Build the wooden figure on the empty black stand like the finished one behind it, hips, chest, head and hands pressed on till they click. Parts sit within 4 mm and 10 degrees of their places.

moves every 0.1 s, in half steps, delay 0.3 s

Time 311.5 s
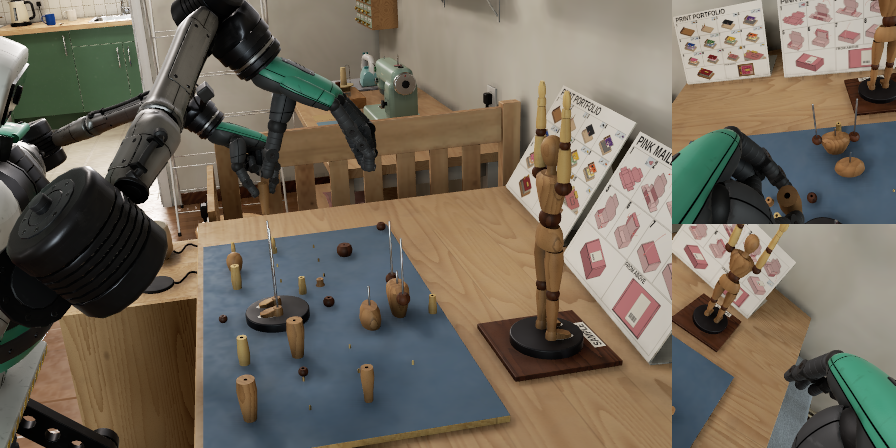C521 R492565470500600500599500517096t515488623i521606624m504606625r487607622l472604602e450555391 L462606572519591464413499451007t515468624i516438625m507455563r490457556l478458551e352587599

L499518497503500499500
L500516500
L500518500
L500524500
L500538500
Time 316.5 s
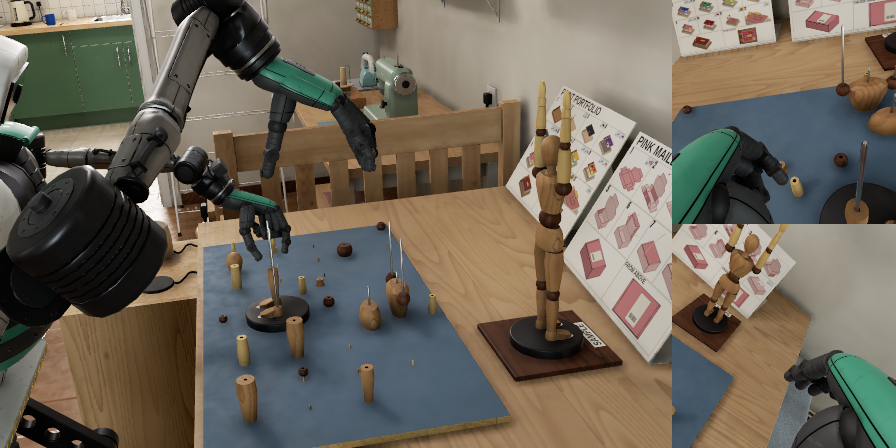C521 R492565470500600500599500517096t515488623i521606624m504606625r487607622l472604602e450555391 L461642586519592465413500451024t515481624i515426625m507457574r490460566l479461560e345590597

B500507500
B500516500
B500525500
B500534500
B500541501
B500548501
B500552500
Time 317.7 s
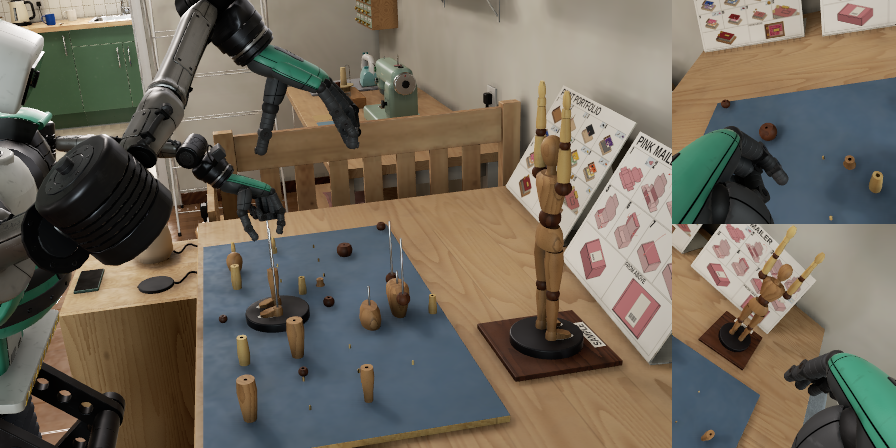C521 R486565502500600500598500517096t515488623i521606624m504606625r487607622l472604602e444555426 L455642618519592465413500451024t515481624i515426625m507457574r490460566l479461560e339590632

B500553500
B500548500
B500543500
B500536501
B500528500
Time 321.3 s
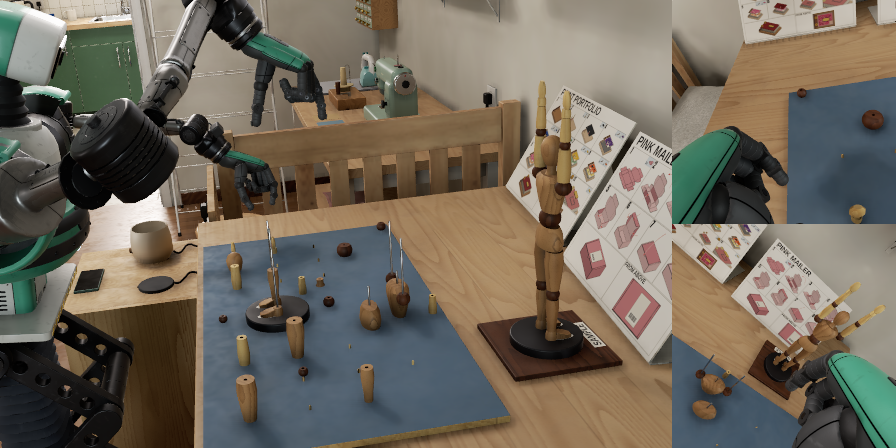C521 R480568543499600502599501516056t515496625i515591626m506544574r490540566l478539560e437558462 L450643657518592464411500454020t515477624i515428625m507457573r490460565l479461559e335589673

R525590436520504504500t500512500i500488500 L550512397495524497500
R525592436520504504500t500510500i500495500 L550512397492524498500
R525592436521504502500t500510500i500496500 L550512397492524498500
R524592438521506502500t500501500i500496500 L551512398492524498500e601476497
R525592436523506503500t501514498i502481496m500500498r500500498l501501498 L551510398495524497500e600474490
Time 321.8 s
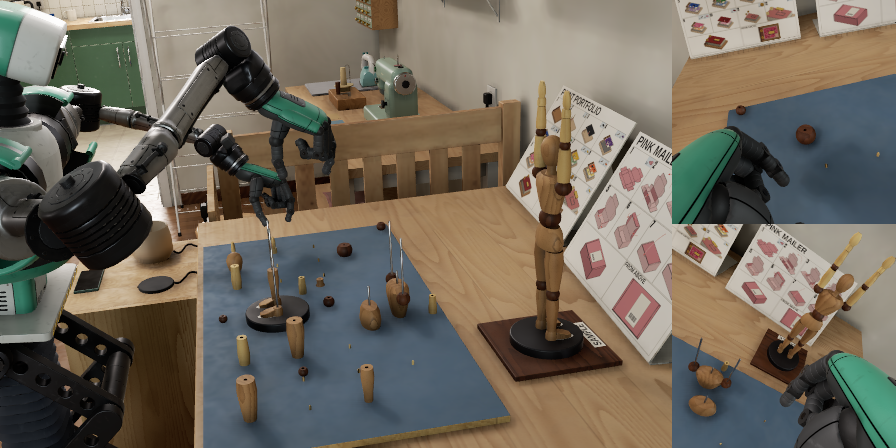C521 R486589529497599517599501512031t515513625i515575626m506544574r490540566l478539560e429573444 L461646633512590457404499471022t515479624i515428625m507457574r490460566l478461560e354583676

R525592436523504503500t500502500i500499500m500500501r500501500l501500500 L551508400495524497500e603478480
R525592436524504501500t500507499i500496499m500500501r500501500 L551510400494526499500
R524592438522506500500t499498501i498510502m500500501r500500501l500500501 L551514400491526500500
R524592438522506500500 L551516400492526498500
R525592436520506501500 L548522401494526499500
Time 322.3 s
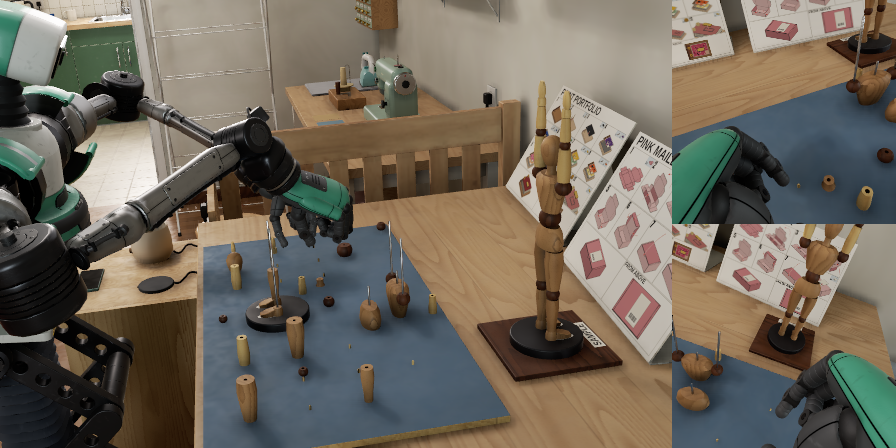C521 R492613514496593536600501508018t516522624i516568625m506544574r490541566l479539560e413582431 L473649607503587451400499493022t515479624i515427625m507457574r490460566l478461560e380578673

R525592436520506501500t500499500 L540524411496524500500e583510449
R523592440518508500500 L532526422496520500500
R520582445516508499500 L520522445498512499500
R515570454512506499500 L511516467498508499500
R512548468508504497500 L505504487
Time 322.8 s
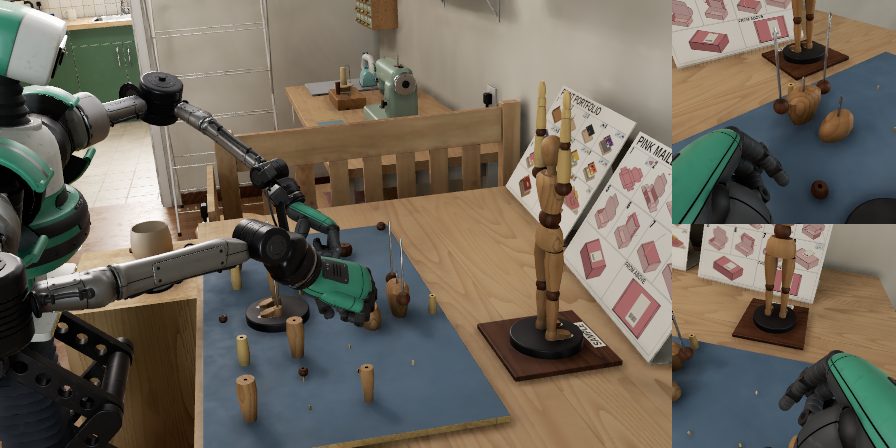C521 R499636499497585553600501503022t515521625i515573626m506544574r490540566l479539560e404586427 L484654583491584447401499514022t515479624i515427625m507457574r490460566l478461560e402580661

R507532483504502500500
R502514492
R501504498500500500500
hold
hold
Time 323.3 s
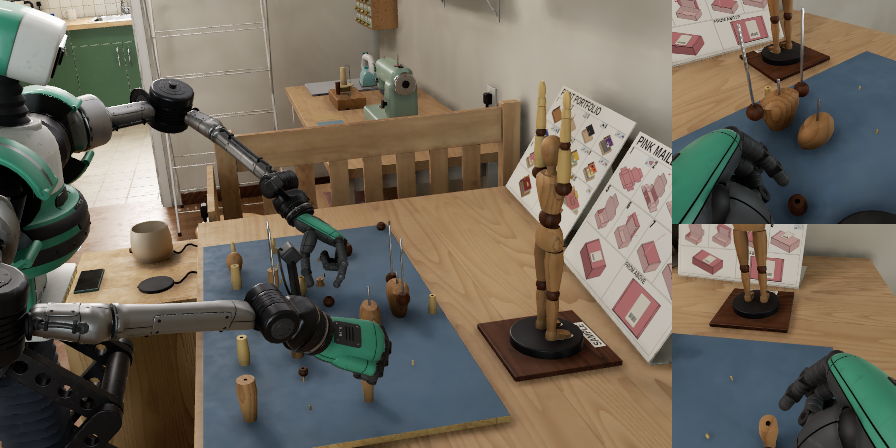C521 R501647492499581559600501500022t515521625i515573626m506544574r490540566l479539560e403588427 L485656579490584447402499518022t515479624i515427625m507457574r490460566l478461560e405583658

hold
hold
hold
L501498503
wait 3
R503504506
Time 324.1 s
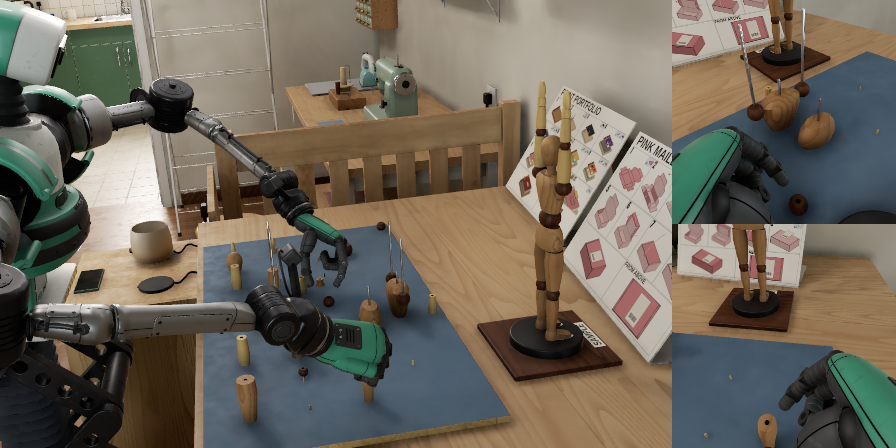C521 R502647492499581558600501500022t515521625i515573626m506544574r490540566l479539560e403588427 L485656579490584447402499518022t515479624i515427625m507457574r490460566l478461560e405583658

R507510513
R509524516
R509534516t500504500i500495500
R506534510t500504499i501495499
R503524504t500509498i501491498m500500498r500500498l500500498
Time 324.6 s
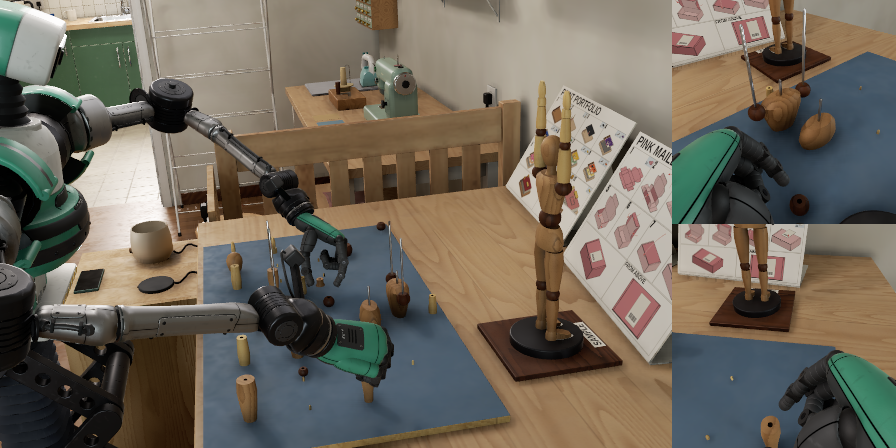C521 R503649494499581558600501500022t515521625i515573626m506544574r490540566l479539560e405589428 L485656579490584447402499518022t515479624i515427625m507457574r490460566l478461560e405583658

R500512500t500501500i500498500m500500501r499500500l500500499
Rt500504499i500495499m500500499r500500499
Rt501506499i501492498m500500497r500500498l500500498
Rt500502500i500499500m500500501r500500501l500500501
Rt500501501i500500501m500500502
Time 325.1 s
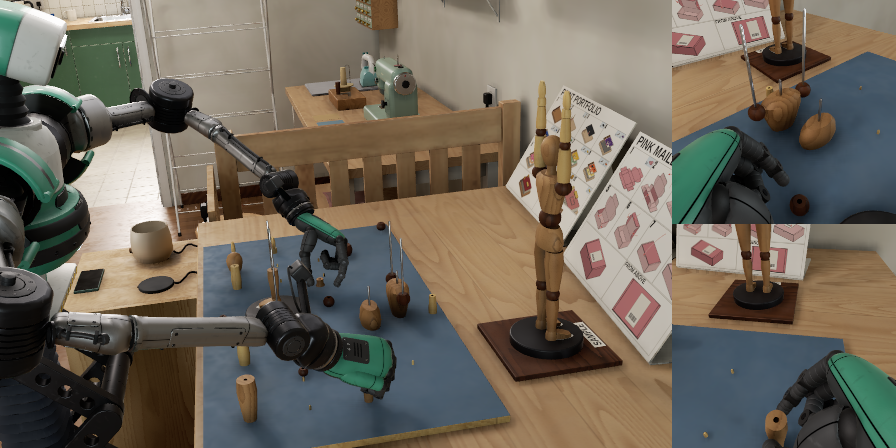C521 R504655495499581558600501500013t515526624i515566625m506543574r490540565l479539559e407591429 L485656579490584447402499518022t515479624i515427625m507457574r490460566l478461560e405583658

Rm500500502
Rt500506499i500493499m500500498r500501498l501500498
Rt501512497i502488497m500500497r500500497
Rt499500500i499500500m500500501r500500501l501500500
Rt500504499i500497499m500500501r500500501l500500501
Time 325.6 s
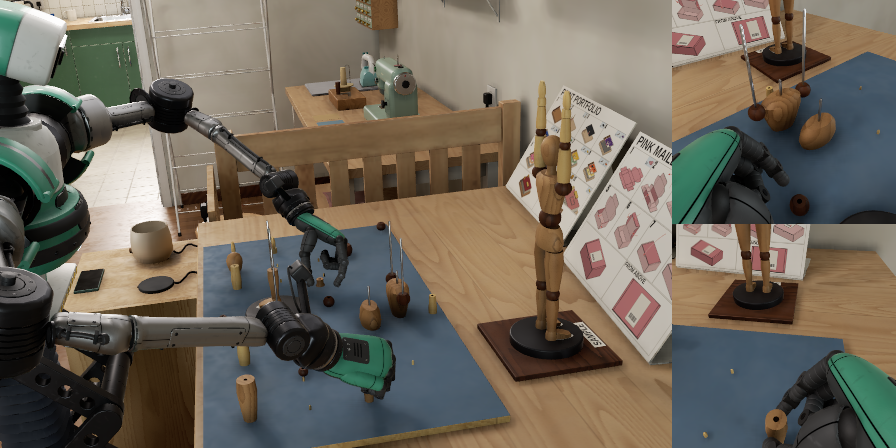C521 R504655495499581558600501500009t515530624i516563625m506543574r490540566l478539559e407591429 L485656579490584447402499518022t515479624i515427625m507457574r490460566l478461560e405583658

Rt501509498i501492498m500500498r500501499l500501499
Rt501512497i502488497r500500497l501500497
Rm500500497r500500497l501500497
Rt501512497i501488496m500500497r500500497l501500498
Rm500500497r500500497l500500498
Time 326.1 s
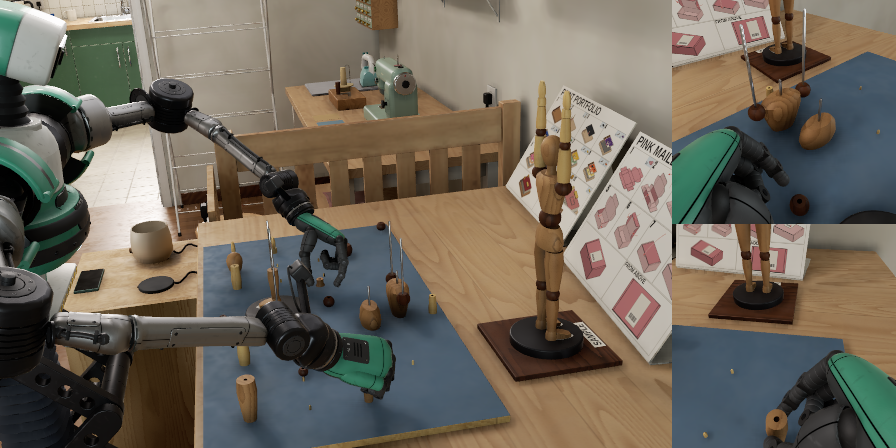C521 R504655495499581558600501500006t515531624i516562625m507543571r490541563l479540557e407591429 L485656579490584447402499518022t515479624i515427625m507457574r490460566l478461560e405583658

Rm500500497l500500498
Rm500500497r500501497l500500498
R500494500
R500482500m500500497r500501497l500501498
R497464505
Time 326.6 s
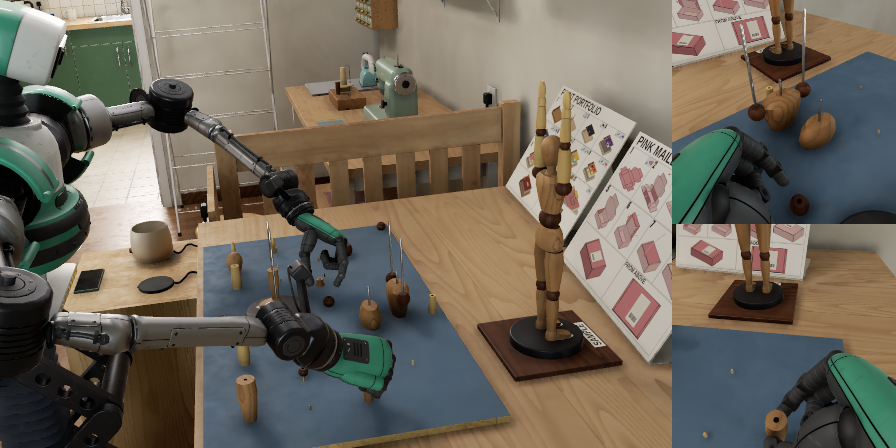C521 R504655495499581558600501500006t515531624i515561625m507543567r490540560l479540554e407591429 L485656579490584447402499518022t515479624i515427625m507457574r490460566l478461560e405583658

R490446515500498500500
R477434535500496500500m500501499r500501499l500501499
R464428560500494500500
R454430578500492500500
R450432587500490500500 L500500500
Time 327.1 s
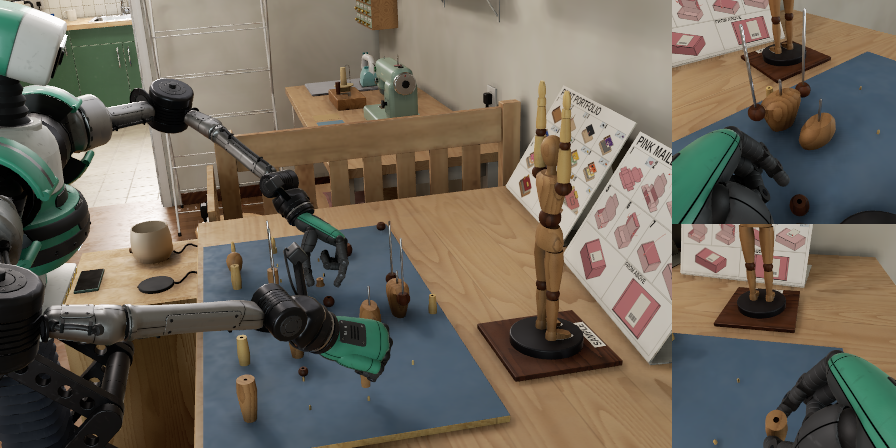C521 R502645498499581558600501501006t515531624i515561625m507544564r490542557l478541552e406589428 L485656579490584447402499518022t515479624i515427625m507457574r490460566l478461560e405583658

R448436590502490501500
R449438593502488501500e520490509
R449440593502486501500e527490512
R451440592500484500500e537492520
R451440594500482500500
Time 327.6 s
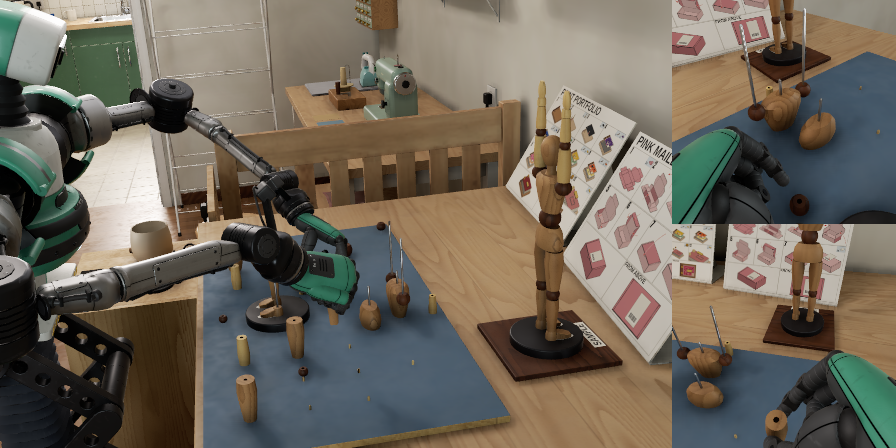C521 R489629519494581558600501508007t515531624i515561625m507544563r490542556l478541551e407586428 L485656579490584447402499518022t515479624i515427625m507457574r490460566l478461560e405583658

R451438594500480500500
R451440594502480501500
R451440594502480501500
R451448589500480500500
R451460580500484500500e549486544
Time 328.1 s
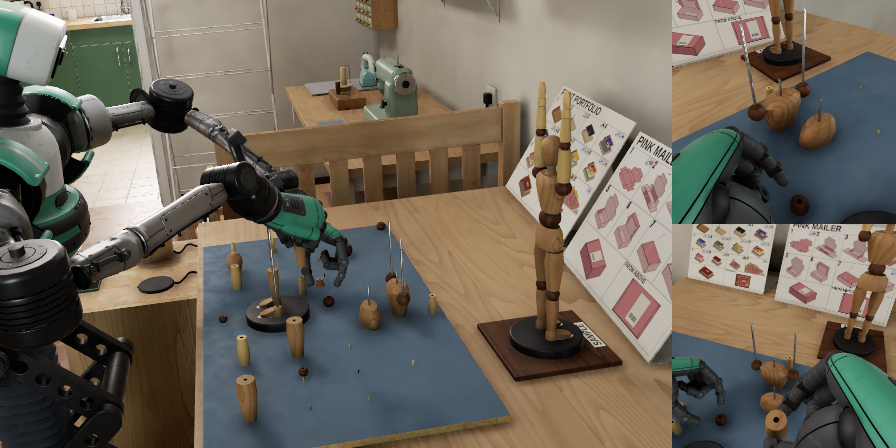C521 R476613543486581556597501524007t515531624i515561625m507544563r490542556l478541551e418585434 L485656579490584447402499518022t515479624i515427625m507457574r490460566l478461560e405583658

R457478563500490500500e538490536
R468492544e524490524
R481500524e512498511
R491500509
hold
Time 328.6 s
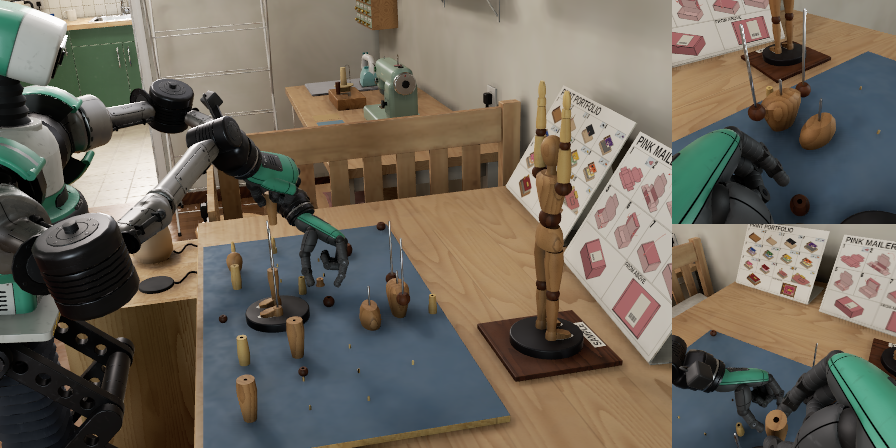C521 R465605560479582554594501534007t515531624i515561625m507544563r490542556l478541551e429583444 L485656579490584447402499518022t515479624i515427625m507457574r490460566l478461560e405583658

hold
hold
R501506498504500497500 L504504493
R501512498505500496500 L507512486
R499516497503500495500 L509526482
R500514500 L508536484t500498500i500501500
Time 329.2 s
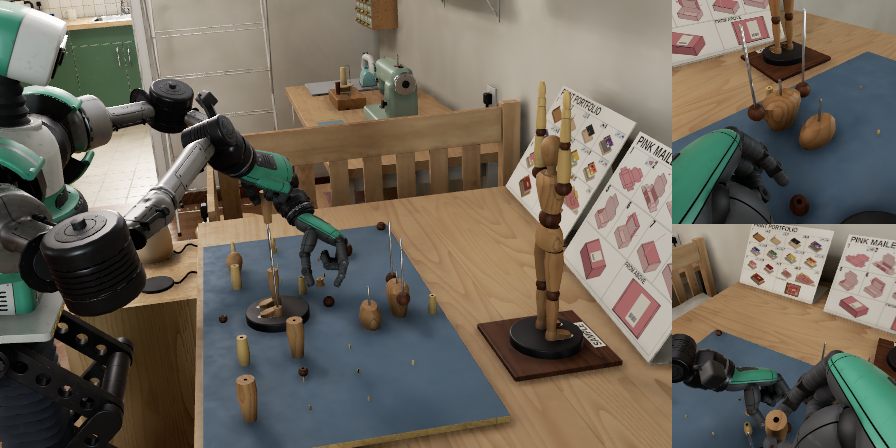C521 R464606562480581555594501534007t515531624i515561625m507544563r490542556l478541551e429583444 L485656579490584447402499518022t515479624i515427625m507457574r490460566l478461560e405583658

R500518500500500500500 L505536491t500496500i500503500
R499524502 L502524496
R498538499 L499512502t500496500i500503500
R498554499 Li500503500
R500576500 Lt500497500i500503500
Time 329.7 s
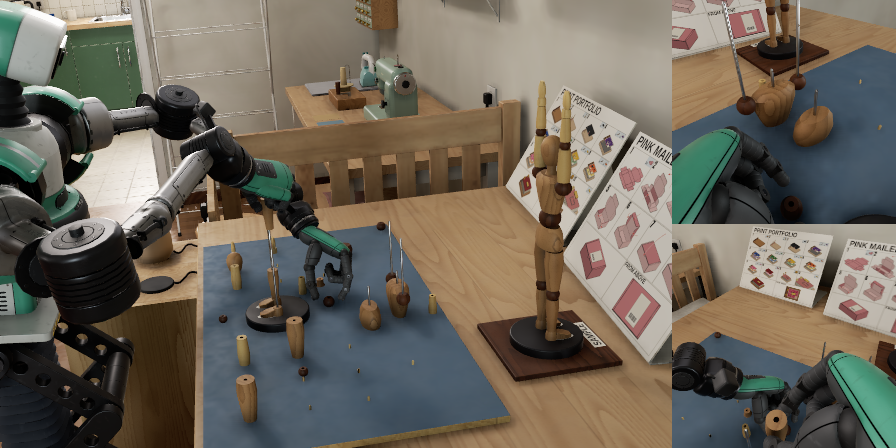C521 R464610561481581556594498534007t515531624i515561625m507544563r490542556l478541551e428585443 L487663576490584447402499518019t515477624i516429625m507457574r490460566l478461560e409587655

R500592500 Li500503500
R500600500 Lt500497500i500503500
R500600500 Lt500497500i500503500
R500588500 Li500503500
R500572500 Lt500497500i500503500
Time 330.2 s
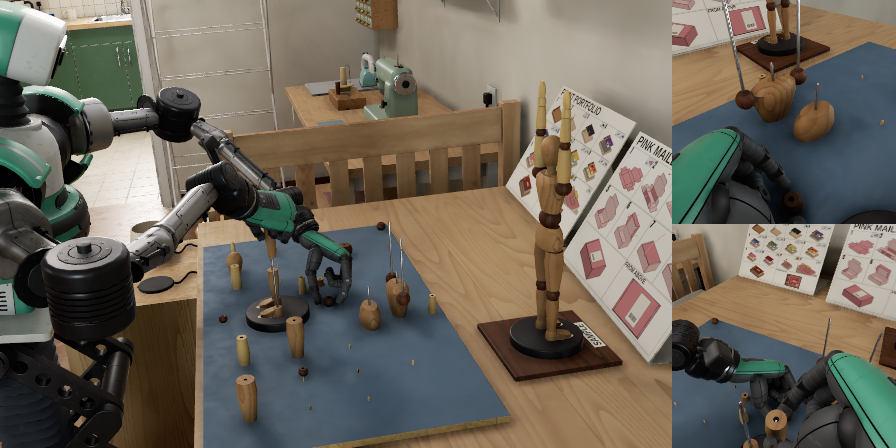C521 R464627562481581556594498534007t515531624i515561625m507544563r490542556l478541551e427592443 L487664576490584447402499518013t515473624i516433625m507457574r490460566l478461560e409587655

R498552499e498516504 Lt500497500i500504500
R498534499t501510497i502492497 Lt499501500i499500500
R500514500t500503499i500497499 Lt500496499i500504499m500500499r500500499l501500499
Rt500499500i500501500 Lt500491497i501509497m500500497r500500497l501500497
Rt500498500 Lt501488496i502511496
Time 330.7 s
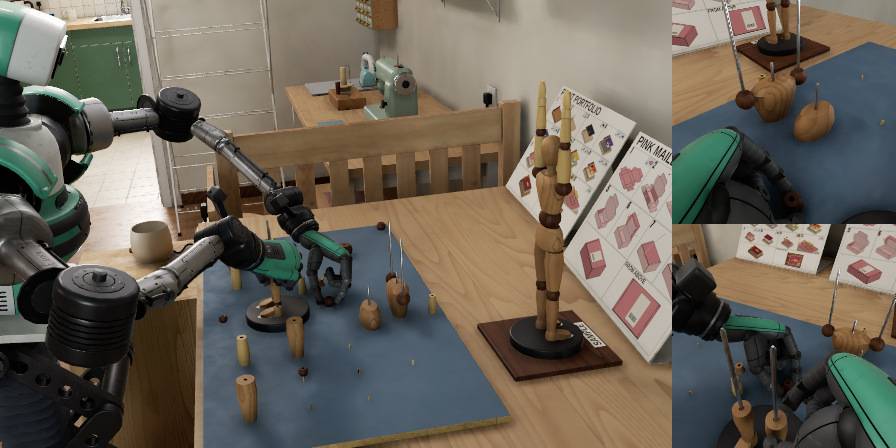C521 R464646562481580556594498534007t515531624i515561625m507544563r490542556l478541551e426599444 L487664576490584447402499518009t516470624i516436626m507457574r490460566l478461560e409587655

Rt500498500i500502500 Lt501489497m500500497r500500497
Rt500498500i500502500 Lt501488497i502511497m500500497r500500497l501500497
Rt500496500i500505500m500500502r500499501l500499501 Lt501489497m500500497
Rt500496500m500499505r500499504l500499504 Lm500500497r500500497
Rm500500506l500499503 Lm500500497r500500497l500500498
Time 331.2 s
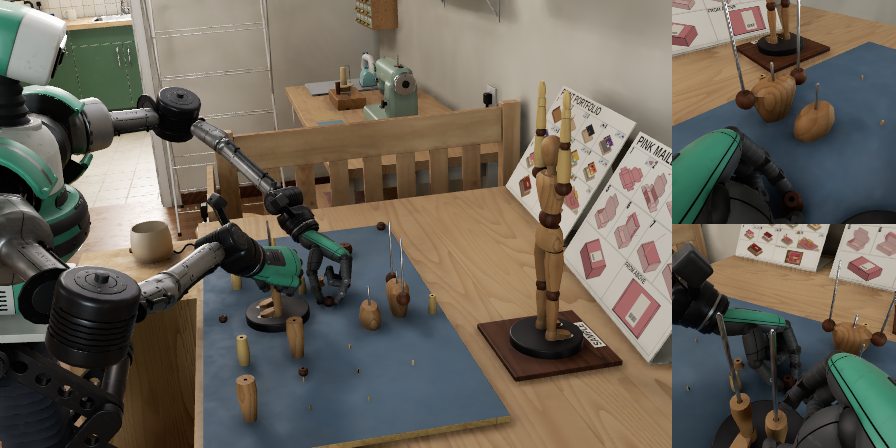C521 R464647562482581556594498534010t515529624i515564625m507544563r490542556l478541551e426599444 L487664576490584447402499518007t515469624i516438624m507457571r490460563l479461557e409587655

Rm499500506r500499507l501499506
Ri500501500m499500506 Lm500500497r500499497l500499498
Rm500499504r500499505l501499504
Rm500500502l500500502
Rm500500502 Lm500499498r500499499l500499499
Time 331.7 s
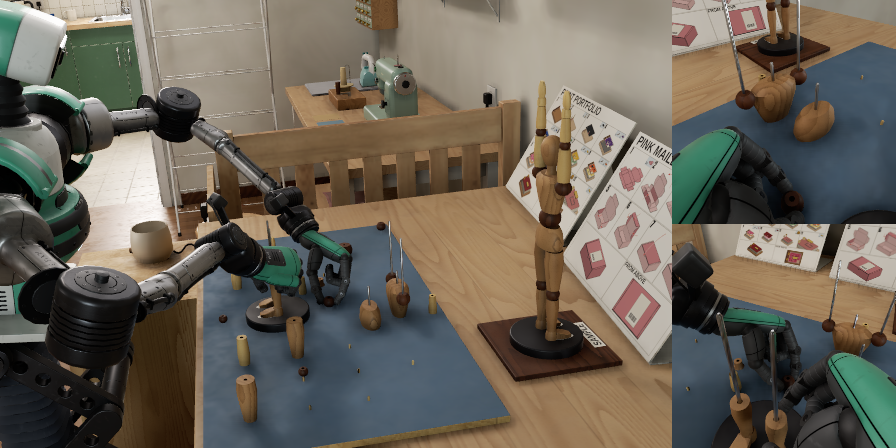C521 R464647562482581556594498534016t515525624i515569625m506544570r490541562l478540556e426599444 L487664576490584447402499518007t515469624i516437625m507457567r490460559l479461554e409587655

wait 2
R504496488 L500490500m500499499r499499499l500499499
R509492475t500496500i499503500 L500480500
R514488460t500493500i499506500 L501474498500504500500
R515484449499502502500i500506500 L501474498500512500500
R515482429499506502500i500504500 L499470497500520500500
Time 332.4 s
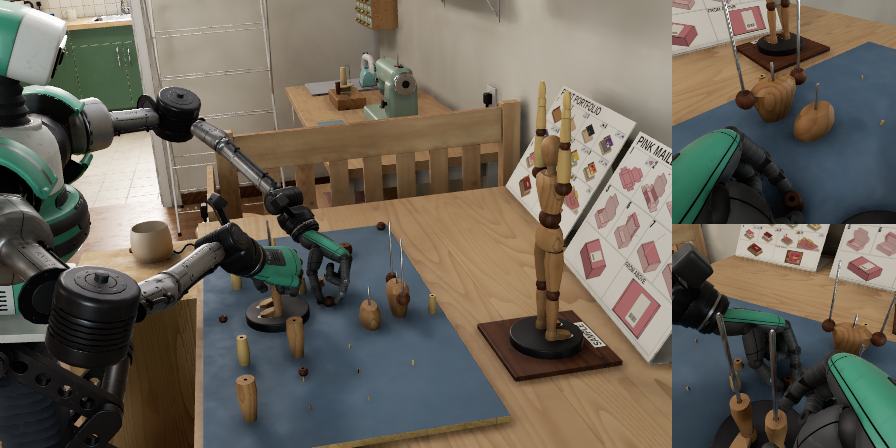C521 R465647560482581556594498534017t515525624i515570625m506543574r490540566l479539559e425598443 L487663576490584447402499518007t515469624i516437625m507455563r490458557l478459551e408586655

R508484412499510502500 L499462497500528500500
R494488395500514500500 L497456494500536500500
R483492387500518500500 L492450489500540500500e507510490
R474496382499522502500 L488448485498540499500e514502487
R470500382499526502500 L486444484498540499500
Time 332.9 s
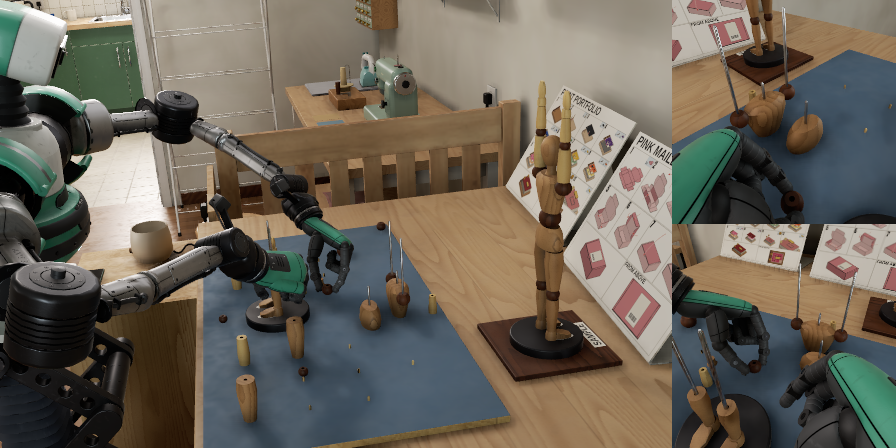C521 R468643543484581557596499529027t515518624i515576625m506543574r490540566l479539559e412591431 L487655575482584449406499533008t515469624i516437625m507455563r490458556l478458551e407591656

R469504384499528502500 L483446484500540500500
R470504385497528501500 L481444481500540500500
R473506384498528504500e388460493 L478444482500540500500
R477508386499528502500 L475444480500540500500
R481510395499526502500 L475442480500538500500
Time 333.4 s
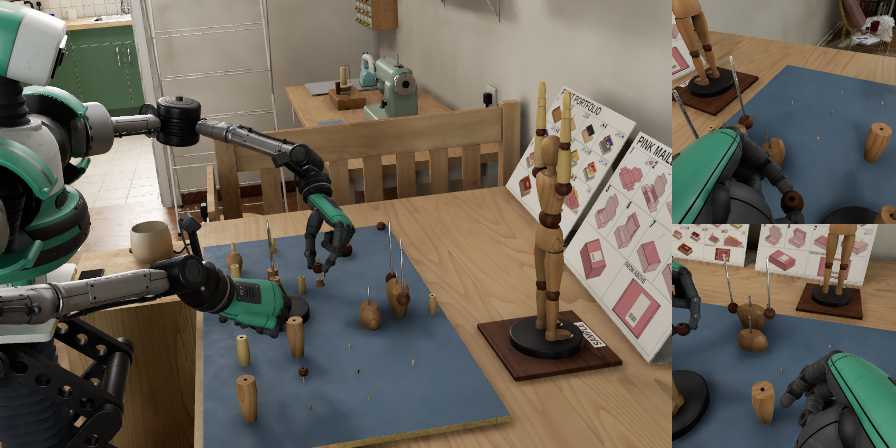C521 R462643514496581558600499508027t515518624i515576625m506543574r490540566l479539559e383579421 L483642572465584458423500563008t515469624i516437625m507455563r490458556l478458551e411590652

R483514407499522502500 L474444482499538502500
R488514433499516502500 L476444485499540502500
R492512460499510502500 L477448488500540500500e524476467
R496506482 L477450488500540500500
R498500495500502500500 L476454490502538501500
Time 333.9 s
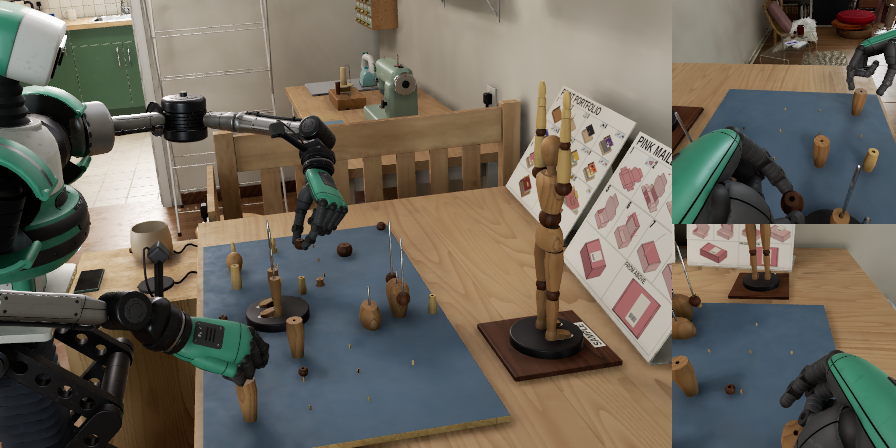C521 R457645488508582557599500486027t515518624i515576625m506543574r490540566l479539559e362571423 L476628568453584472448500586008t515469624i516437625m507455563r490458556l478458551e417587645

R500498500 L477460488501540503500
L478466486500538500500
L476478481500536500500
L477488479500530500500
L480498478499522502500
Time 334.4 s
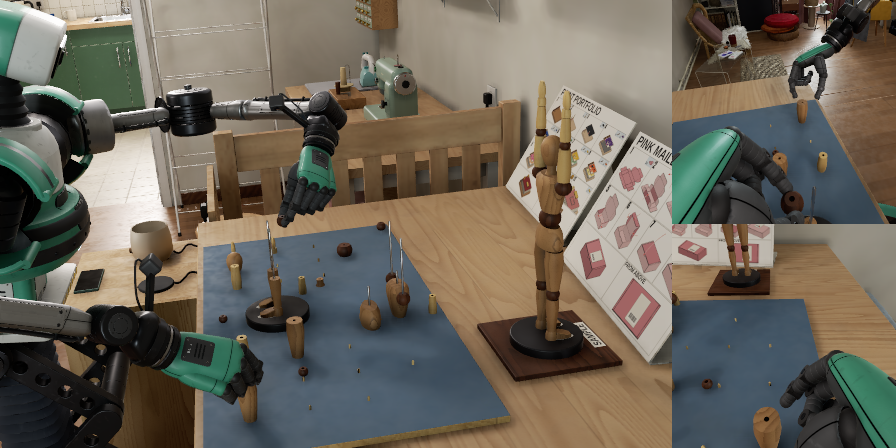C521 R456646484510582557598501482027t515518624i515576625m506543574r490540566l479539559e361570423 L470616566446584490481500598008t515469624i516437625m507455563r490458556l478458551e422582636

L486502484499512502500
L491504491500506500500
hold
hold
R500500500 Lt502489497r500499499
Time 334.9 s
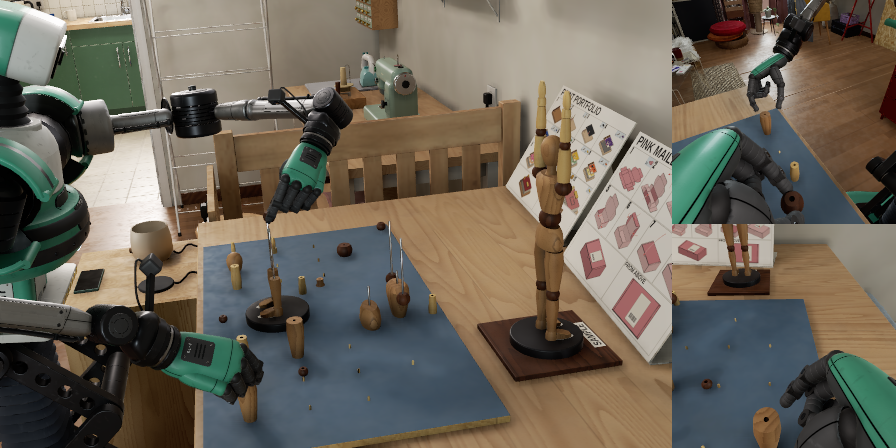C521 R457646484510582557598501483027t515518624i515576625m506543574r490540566l479539559e361570423 L465614561445583500500500600008t515469624i516437625m507455563r490458556l478458551e425582630

hold
L500502500
L500508500501500498500
L499512502e497498505
L499514502t501491498i501509497e497498505
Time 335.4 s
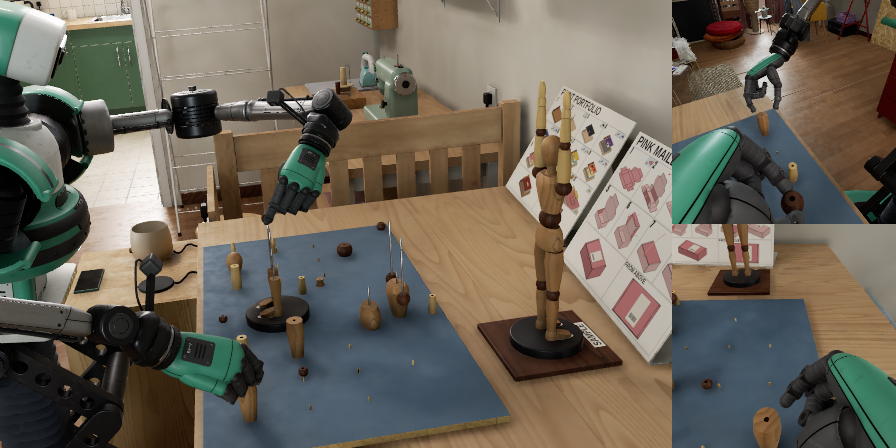C521 R457646484510582557598501483027t515518624i515576625m506543574r490540566l479539559e361570423 L465615561445584500501500600008t516469624i516437625m507455563r490457556l478458551e425582630

L500516500t501495499i500505498
L500520500t501496499i500504499m500500501r500500501l500500501
L500528500t500496499m500501502r500500502
L500540500l501501502
L500554500m499501502
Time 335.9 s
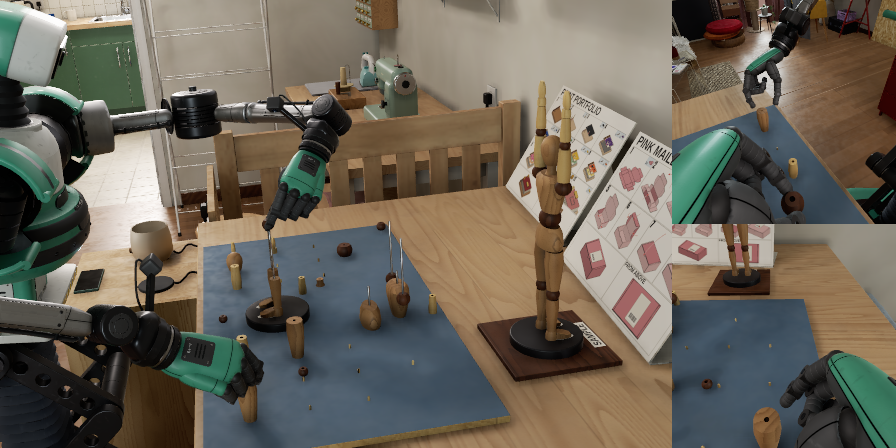C521 R457646484510582557598501483027t515518624i515576625m506543574r490540566l479539559e361570423 L465619561446584501501500600009t516470624i515437625m507455563r490457556l478458551e425583631

L500572500
L500576500e497530496
L499570502e497526496
L500550500e497520496
L500534500e496516498
